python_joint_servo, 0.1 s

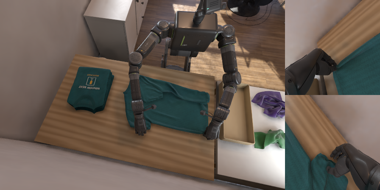R joints 94 34 -96 47 95 -45 -3, 726 -301 28, 0 0 -100, 96 26 0, 34, tips 15 22 124, 21 71 125, 4 72 125, -13 72 121, -28 74 109. L joints 75 14 -50 53 40 -66 19, 725 134 24, 0 0 -100, -99 16 0, 0, tips 15 -41 125, 21 -53 127, 2 -50 127, -12 -47 122, -28 -49 110. Torso joints 210. Base. Camera 926 -271 1070, -40 -5 -92, -10 99 -1
right.servo_j([1.634, 0.591, -1.668, 0.818, 1.654, -0.791, -0.056])
right.gripper.move(0.034)
right.move_thumb(0.015, 0.022, 0.124)
right.move_index(0.021, 0.071, 0.125)
right.move_middle(0.004, 0.072, 0.125)
right.move_ring(-0.013, 0.072, 0.121)
right.move_little(-0.028, 0.074, 0.109)
left.servo_j([1.307, 0.247, -0.874, 0.928, 0.693, -1.155, 0.336])
left.gripper.move(0.000)
left.move_thumb(0.015, -0.041, 0.125)
left.move_index(0.021, -0.053, 0.127)
left.move_middle(0.002, -0.050, 0.127)
left.move_ring(-0.012, -0.047, 0.122)
left.move_little(-0.028, -0.049, 0.110)
torso.move(0.210)
base.move(0.000, 0.000, 0.000)

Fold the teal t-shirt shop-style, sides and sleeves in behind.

right.servo_j([1.675, 0.590, -1.707, 0.817, 1.676, -0.803, -0.031])
right.move_ring(-0.012, 0.072, 0.122)
right.move_little(-0.028, 0.074, 0.110)
left.servo_j([1.306, 0.247, -0.874, 0.926, 0.693, -1.154, 0.336])
left.move_thumb(0.020, -0.080, 0.104)
left.move_index(0.019, -0.030, 0.116)
left.move_middle(0.005, -0.037, 0.119)
left.move_little(-0.028, -0.050, 0.110)
